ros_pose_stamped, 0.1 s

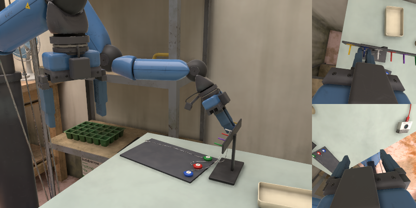R 633 30 303, 0 0 -100, 0 -100 0, 94. L 598 566 133, 52 24 -82, 42 -91 0, 14. Camera 1145 -164 478, -76 58 -28, 61 79 -1
right_pose: {position: {x: 0.6327, y: 0.0300, z: 0.3029}, orientation: {x: 1.000, y: 0.000, z: 0.000, w: 0.000}}
right_gripper: {position: 0.0940}
left_pose: {position: {x: 0.5983, y: 0.5661, z: 0.1329}, orientation: {x: -0.932, y: -0.205, z: -0.291, w: 0.065}}
left_gripper: {position: 0.0144}

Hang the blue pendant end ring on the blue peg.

left_pose: {position: {x: 0.5984, y: 0.5659, z: 0.1329}, orientation: {x: -0.932, y: -0.205, z: -0.290, w: 0.065}}
left_gripper: {position: 0.0304}
